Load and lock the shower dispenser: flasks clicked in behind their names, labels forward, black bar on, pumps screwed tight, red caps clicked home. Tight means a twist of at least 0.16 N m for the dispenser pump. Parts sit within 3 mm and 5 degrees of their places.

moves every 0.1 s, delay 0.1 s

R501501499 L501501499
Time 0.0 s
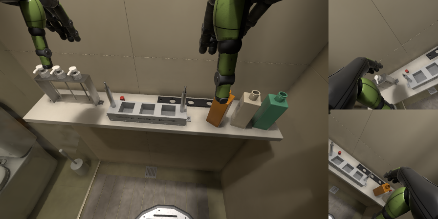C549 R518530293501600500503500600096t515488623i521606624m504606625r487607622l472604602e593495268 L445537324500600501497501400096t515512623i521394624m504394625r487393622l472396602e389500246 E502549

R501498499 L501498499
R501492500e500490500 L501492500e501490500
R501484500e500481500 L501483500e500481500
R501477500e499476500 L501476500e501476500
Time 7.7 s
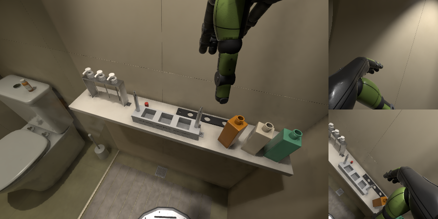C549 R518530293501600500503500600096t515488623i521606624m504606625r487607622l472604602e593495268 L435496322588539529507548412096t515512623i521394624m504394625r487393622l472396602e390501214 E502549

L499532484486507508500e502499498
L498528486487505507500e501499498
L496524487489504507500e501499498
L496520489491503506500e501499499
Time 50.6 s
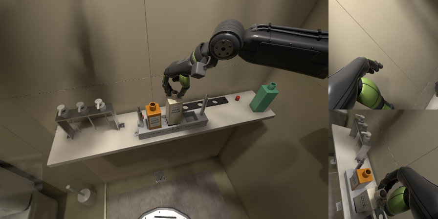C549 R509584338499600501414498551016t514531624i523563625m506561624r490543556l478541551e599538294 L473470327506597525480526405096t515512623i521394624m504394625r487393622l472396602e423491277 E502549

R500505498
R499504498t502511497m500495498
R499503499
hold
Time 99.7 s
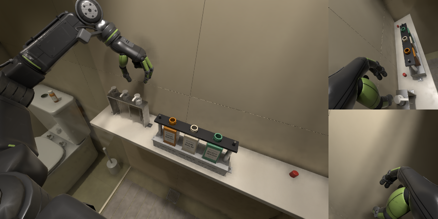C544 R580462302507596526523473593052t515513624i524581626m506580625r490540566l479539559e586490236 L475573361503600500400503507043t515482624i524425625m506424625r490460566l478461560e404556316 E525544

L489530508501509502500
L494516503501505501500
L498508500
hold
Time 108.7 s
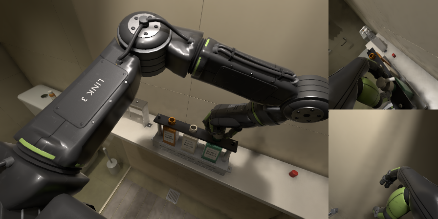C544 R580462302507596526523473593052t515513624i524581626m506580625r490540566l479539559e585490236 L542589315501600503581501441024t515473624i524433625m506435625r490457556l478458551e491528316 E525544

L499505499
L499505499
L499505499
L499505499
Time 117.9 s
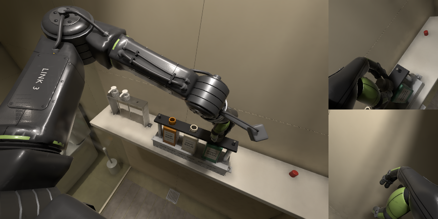C544 R580462302507596526523473593052t515513624i524581626m506580625r490540566l479539559e586490236 L542593316500600501419501442023t516473624i524434625m506435625r490458556l478458551e454527327 E525544

L500502501499540499500e478512503
L500502502499537499500
L500502501500536499500t498486496i499506499r500499500e492524506
L501502501500536500500e500539509
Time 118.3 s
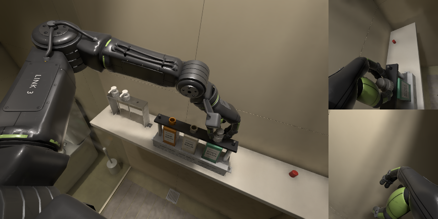C544 R580462302507596526523473593052t515513624i524581626m506580625r490540566l479539559e586490236 L542593316501600501400501497023t517473624i524434625m506435625r490458556l478458551e444533329 E525544

L501502501499537500500e508548509
L501502501499543500500e520550507
L501502501499549500500
L501502500499537500500
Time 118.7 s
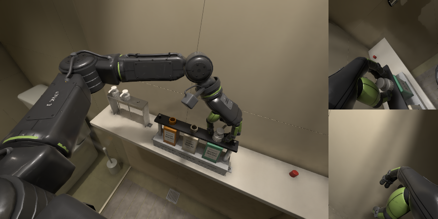C544 R580462302507596526523473593052t515513624i524581626m506580625r490540566l479539559e586490236 L543593316501600501416500554023t517472624i524434625m506435625r490457556l478458551e448551333 E525544

L501501500499517500500
hold
hold
L499501499500500500500
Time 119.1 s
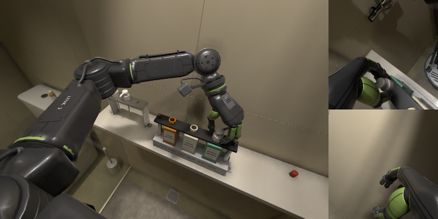C544 R580462302507596526523473593052t515513624i524581626m506580625r490540566l479539559e586490236 L543593316501600500432501573023t517472624i524434625m506435625r490457556l478458551e454556333 E525544

hold
hold
hold
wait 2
Lt497487496
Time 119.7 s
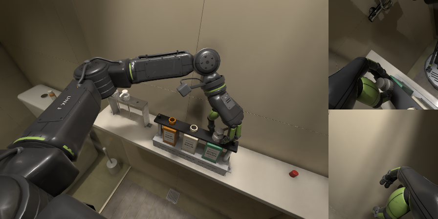C544 R580462302507596526523473593052t515513624i524581626m506580625r490540566l479539559e586490236 L542593316501600500432501573023t516472624i524434625m506434625r490457556l478458551e454556333 E525544

hold
hold
L501501500t499492498i499504499m500503499
Lt500499500i500501500m500501500
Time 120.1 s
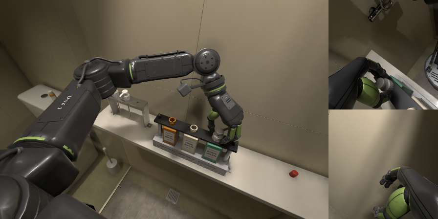C544 R580462302507596526523473593052t515513624i524581626m506580625r490540566l479539559e586490236 L542593316501600500432501573024t515472624i524434625m506434625r490457556l478458551e454556333 E525544

L501502501t500502500i500498500m500498500
L501502501501499501500t500503500i500496500m500496500
Lt500507500i500493500m500492500r500501501l500501501
L500499499500500500500t500506500i499493500r500503503l500500503
L499488498i499496500r500502506l500501504
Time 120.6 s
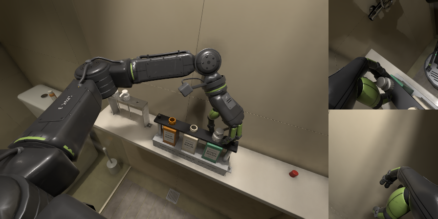C544 R580462302507596526523473593052t515513624i524581626m506580625r490540566l479539559e586490236 L543593317500600501431500572032t516476624i524429625m506430625r490458556l478458551e454556333 E525544

L498478498500499500500t499502500r500501504l501503504
L499473499500489500500i500501500r500500503l501502505
L499475499500476500500r500500502l500500503
L499485499500464500500r500500502l500500503e476472497
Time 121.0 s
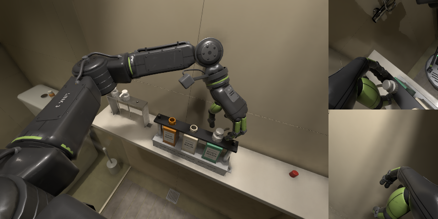C544 R580462302507596526523473593052t515513624i524581626m506580625r490540566l479539559e586490235 L543585316501600500427500568040t515481624i524425625m506426625r490460561l478461556e453552332 E525544

L498496499500457500500r500500502e474468495
L498500499500455500500r500500502e480471494
L499500499500456499500r500500502l501500501
L500501498500456499500r500500502
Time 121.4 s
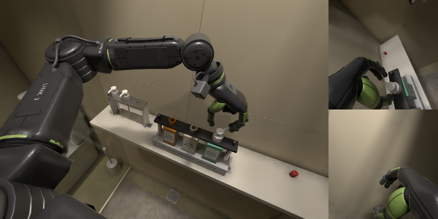C544 R580462302507596526523473593052t515513624i524581626m506580625r490540566l479539559e586490236 L542581316500600501401500516040t515481624i524426625m506426625r490460564l478461559e444541331 E525544

L500501498500456500500e509468492
L500501498500455500500e518465490
L500500498500453500500
L499500498500449500500
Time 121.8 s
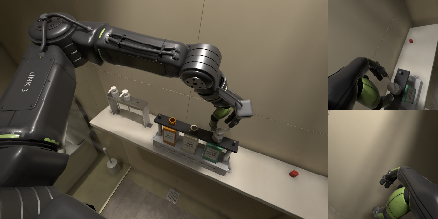C544 R580462302507596526523473593052t515513624i524581626m506580625r490540566l479539559e586490236 L542582316500600501412501453040t515481624i524426625m506426625r490460566l479461560e447528327 E525544

L499500498500444500500e549474485
L500501498501441500500
L500501498500441501500
L500501497500442501500e551493480
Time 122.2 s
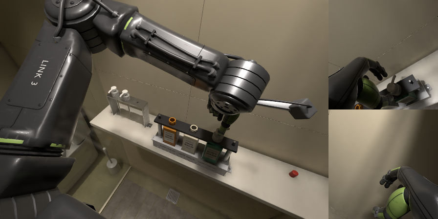C544 R580462302507596526523473593052t515513624i524581626m506580625r490540566l479539559e586490236 L542581316501600501472501404040t515481624i524426625m506426625r490460566l479461560e466518322 E525544

L499501497500441501500e547492476
L499502497500443501500
L499507497499449500500e532521496
L499519498499464500500e522533507
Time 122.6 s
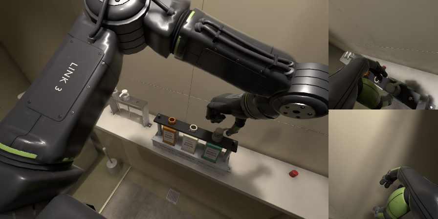C544 R580462302507596526523473593052t515513624i524581626m506580625r490540566l479539559e585490236 L542581316500600501554501416040t515481624i524426625m506426625r490460566l479461560e485516314 E525544

L499528500500480500500t500492500i500509500m500508500e513533509
L498527500500492500500t500488500i500512500m500512500e507525507
L498520499500498500500t500489500i500511500m500512500e503518506
L499510498t500496500i500501500m500499500e502510503
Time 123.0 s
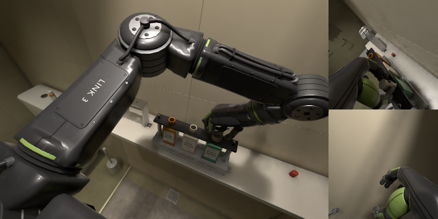C544 R580462302506596526523473593052t515513624i524581626m506580625r490540566l479539559e585490236 L542591315500600501580501441027t515475624i524433626m506432625r490460566l479461560e491529316 E525544

Lt501496499i499502499m500501499l500500499
Lt501491497i499505498m500504498r500500498l500500498
L499503499t501487496i498509497m500508497r500500497l500500497
L499503499499507500500l501500497
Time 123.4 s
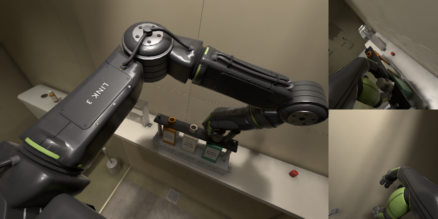C544 R580462302507596526523473593052t515513624i524581626m506580625r490540566l479539559e585490236 L542593315500600501581501441025t515473624i524433626m506433625r490460566l479461559e492532318 E525544

L499502499499529500500r500500497e488483500
L498502499500549499500i499508498r500500497l501499498e478464497
L497502500500557500500l500500498
L498502500499558500500r500500497l500500498
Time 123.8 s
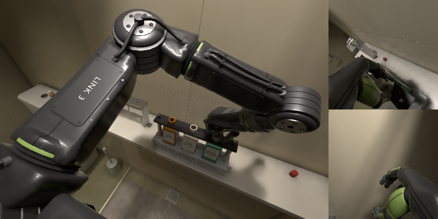C544 R580462302507596526523473593052t515513624i524581626m506580625r490540566l479539559e585490236 L542593315500600501553501415024t515473624i523434625m506434625r491460562l479461556e487525317 E525544

L498502501499557500500m499505499l500500498
L498502501500558500500r500499497l500499498
L498502501500558500500e445508515
L498502501500556500500
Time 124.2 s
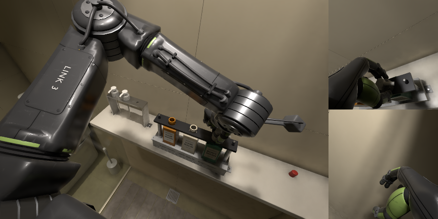C544 R580462302507596526523473593052t515513624i524581626m506580625r490540566l479539559e586490236 L542593316500600501471501404024t516474624i524435625m506435625r491460559l479460553e469523324 E525544

L499502501500552499500r499499499l500499499e452514509
L499502501500548499500
L499502501500533499500
Lt499487496r500499499l500499499
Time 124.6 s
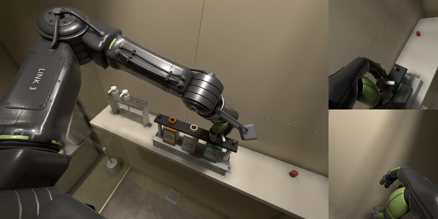C544 R580462302507596526523473593052t515513624i524581626m506580625r490540566l479539559e586490236 L542593316500600501412501452024t516474624i524434625m506435625r490459557l478459552e450528328 E525544

hold
hold
L499502501499507500500
L499502501499515500500t499480494i499510497m500507497r500499500
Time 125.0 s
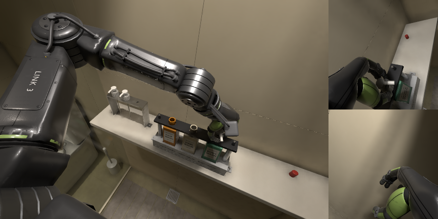C544 R580462302507596526523473593052t515513624i524581626m506580625r490540566l479539559e586490236 L542593316501600502407501463024t516474624i524434625m506435625r490458556l478458551e447530328 E525544

L499502501500519500500t499479494i499511497m500508497
L500502501500519501500t499478494i499512497
L500502501500519501500
L500502501500518500500
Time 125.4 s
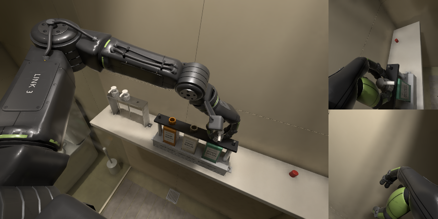C544 R580462302507596526523473593052t515513624i524581626m506580625r490540566l479539559e586490236 L542593316501600501401501488023t515473624i524435625m506435625r490457556l478458551e445533329 E525544

L500502501499518500500
L500502501499519500500
L500502501500519500500e503512503
L500502501500519500500
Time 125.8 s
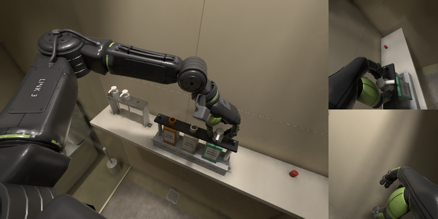C544 R580462302507596526523473593052t515513624i524581626m506580625r490540566l479539559e586490236 L543593316501600501401501516023t516473624i525435625m505436624r490457556l478458551e444538330 E525544

L500502501500519501500
L500502501499519501500
L501502500499519500500t494480493i498513496
L500502500500519500500
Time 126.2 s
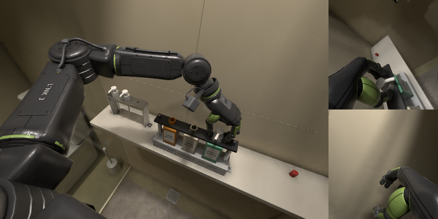C544 R580462302507596526523473593052t515513624i524581626m506580625r490540566l479539559e586490236 L542593317501600501409500542022t520472624i525434626m505436624r490457556l478458551e446544332 E525544

L500501500500515500500t492480493m501505498
L500501499500510501500
L500501499500507501500t490480493e507499500
L500501499500507500500
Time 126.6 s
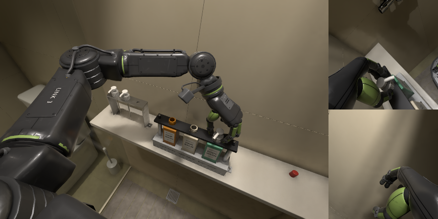C544 R580462302507596526523473593052t515513624i524581626m506580625r490540566l479539559e586490236 L543593316501600501420500560021t520472624i525434626m506437624r490457556l478458551e450548332 E525544

L499501499500498500500
Lt489480493
hold
hold
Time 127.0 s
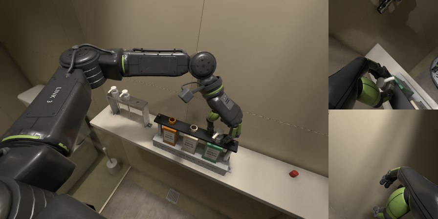C544 R580462302507596526523473593052t515513624i524581626m506580625r490540566l479539559e586490236 L542593316501600501420500560022t519472624i525434626m506436624r490457556l478458551e450547332 E525544

Lt489480493
Lt494490497i499507498m500503499
Lt501500500i500500501m500501500
Lt500502500i500498500m500498500
L500501499t500504500i500496500m500495500
Lt498507500i500492499m500491500r500501502l500501501
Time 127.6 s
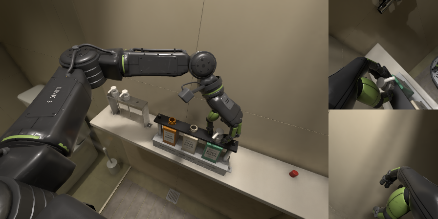C544 R580462302507596526523473593052t515513624i524581626m506580625r490540566l479539559e586490236 L542593316501600501420500560026t519474624i525432626m506435625r490457556l478458551e450547332 E525544

Lt497508500i499493499m500491500r500502504l501502505
Lt497504500i499496499m500495500r500501503l500501503
Li499500500r500501506l501502505
Lr500501505l500501504
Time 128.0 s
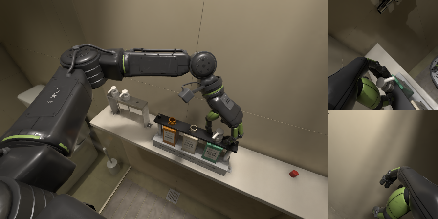C544 R580462302507596526523473593052t515513624i524581626m506580625r490540566l479539559e586490236 L543593316501600501420500560041t516481624i524425625m506426625r490459560l478459555e450547332 E525544

Lt499500500
Lr500500502
L499496499m501500501r500500502l500500501
L499489499
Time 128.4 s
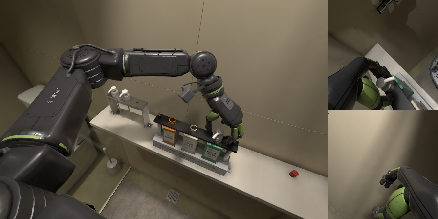C544 R580462302507596526523473593052t515513624i524581626m506580625r490540566l479539559e586490236 L543593316501600501420500560040t515481624i524426625m506426625r490460565l478461558e450547332 E525544

L497478500
L494468502500499500500l501500501
L484468509500497500500
L469480519500495500500
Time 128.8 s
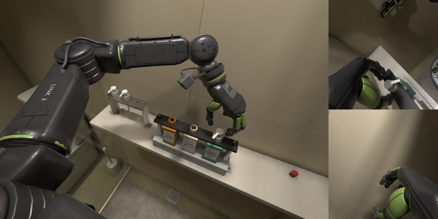C544 R580462302507596526523473593052t515513624i524581626m506580625r490540566l479539559e585490236 L541582317501600501420500560040t515481624i524426625m507426626r490460566l479461559e449543331 E525544

L455491528500494500500t500501500i500498500m500498500e457499494
L448498532500493500500e453502491
L445500534500492500500i500499500e454506489
L445501534500492500500e458506487
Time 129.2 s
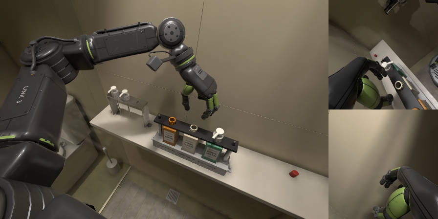C544 R580461302507596526523473593052t515513624i524581626m506580625r490540566l479539559e586490236 L522578330501600501414501551042t515481624i524424625m507424626r490460566l479461560e433543329 E525544

L446501534500492501500e461506485
L447501533500491501500e465506484
L448501533500491501500e471504485
L450502532500492500500
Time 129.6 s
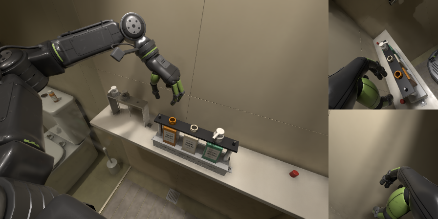C544 R580461302507596526523473593052t515513624i524581626m506580625r490540566l479539559e586490236 L498578344501600501408501540043t515482624i524424625m507424626r490460566l479461560e415546322 E525544

L453504530500493500500
L457507527500494501500
L459508525500494501500
L461508524500494501500
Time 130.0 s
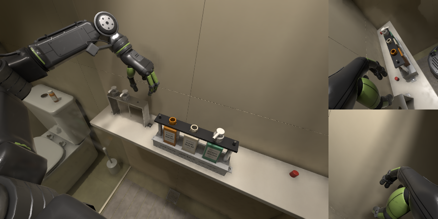C544 R580461302507596526523473593052t515513624i524581626m506580625r490540566l479539559e586490236 L479580358502600501405501530043t515482624i524424625m507424626r490460566l479461560e406549317 E525544

L463508523500494501500e492500493
L465508522501494501500
L471507518501495500500
L480506511500497500500
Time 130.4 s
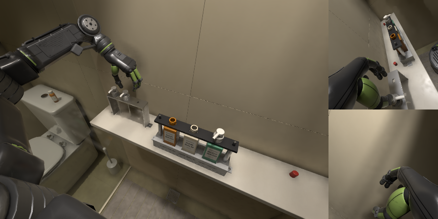C544 R580462302507596526523473593052t515513624i524581626m506580625r490540566l479539559e586490236 L463584368501600501402501521043t515482624i524424625m507424626r490460566l479461560e402550314 E525544

L490503506
L497502502
L500502499
hold
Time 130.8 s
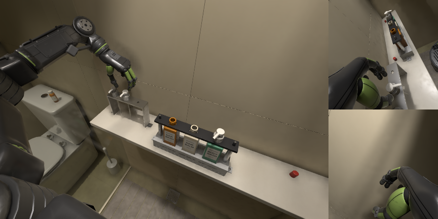C544 R580462302507596526523473593052t515513624i524581626m506580625r490540566l479539559e587490235 L458585371502600501402501520043t515482624i524424625m507424626r490460566l479461560e402551314 E525544

hold
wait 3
L502499498
hold
hold
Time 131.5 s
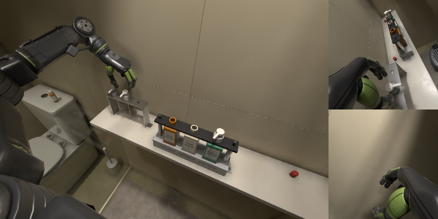C544 R580462302507596526523473593052t515513624i524581626m506580625r490540566l479539559e586490235 L458585371501600501402501520043t515482624i524424625m507424626r490460566l479461560e401551314 E525544

hold
L502505500
L502511502
L502517502
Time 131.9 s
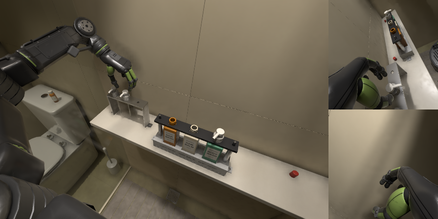C544 R580462302507596526523473593052t515513624i524581626m506580625r490540566l479539559e586490236 L459586371501600501402501520043t515482624i524424625m507424626r490460566l479461560e402551314 E525544

L501519501
L501520500
L501518499t500494500i500506500m500507500
L500514498t500488500i500512500m500513500
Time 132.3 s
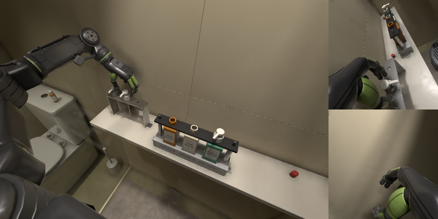C544 R580462302507596526523473593052t515513624i524581626m506580625r490540566l479539559e586490235 L459594372501600501402501520042t515482624i524425625m507424626r490460566l479461560e402554314 E525544

L500508498i500512500m500513500
L501504498t500491500i500505500m500506499
Lt500499499
L500502499t501492498i499504499m499503498r500500498l500500498
L500501499500500501500t502486496i499507498m499506498r500500497
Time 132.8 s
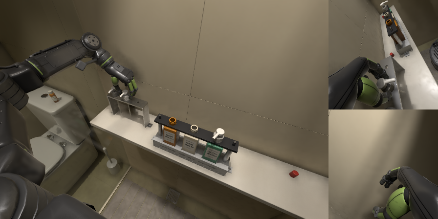C544 R580462302507596526523473593052t515513624i524581626m506580625r490540566l479539559e586490236 L459597372501600501402501520025t515474625i524433626m507435626r490460566l479461560e402555314 E525544

L500501499t502484496i499508498m499507498l500500497
Lt502484496i499509498m500508498r500500497
Lr500500497l501500498
Lr500500497l501499498
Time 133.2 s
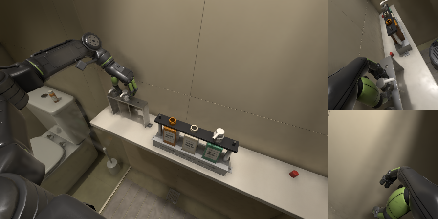C544 R580462302507596526523473593052t515513624i524581626m506580625r490540566l479539559e586490236 L459597372501600501402500520023t515473624i524434626m506436625r490460563l479461557e402555314 E525544

L501497499i498509497m500507497r500500497l501499498
L500490499
L500478498r500500497l500500498e502489501
L501464498
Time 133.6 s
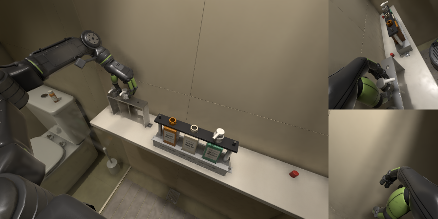C544 R580462302507596526523473593052t515513624i524581626m506580625r490540566l479539559e586490235 L459594372501600501402500520023t515473624i524434625m506436625r491460560l479460554e402554314 E525544

L501454498t501484496r499499498l500500498
L501450498
L501450498
L501450499r500499499l500499499
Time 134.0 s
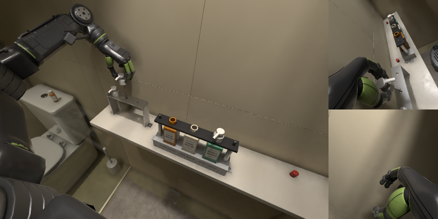C544 R580461302507596526523473593052t515513624i524581626m506580625r490540566l479539559e586490236 L459575372501600501402501520023t515473624i524434625m506436625r490459557l479460552e404548315 E525544

L504454496500496500500e509480503
L509462492500489500500
L518475485500479500500m500506498r500499499l500499499
L527490478500468501500
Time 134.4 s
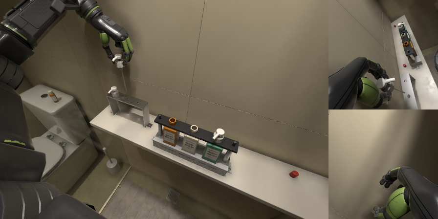C544 R580462302507596526523473593052t515513624i524581626m506580625r490540566l479539559e586490235 L462557370501600501400501509023t515473624i524434625m506436625r490459557l478459551e406541316 E525544

L533498473500461500500
L536501472500458500500
L536501473500458499500e494492492
L536501473500458499500
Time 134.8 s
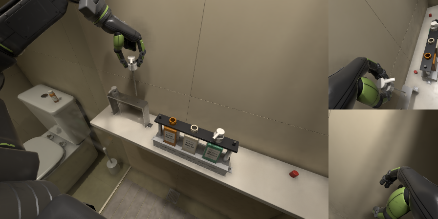C544 R580462302507596526523473593052t515513624i524581626m506580625r490540566l479539559e587490236 L476556360499600501411500454023t515473624i524434625m507436625r490458556l478458551e400542310 E525544

L535502473500459499500
L536501473500458500500
L536501473500458500500
L536501473500458499500e551462517
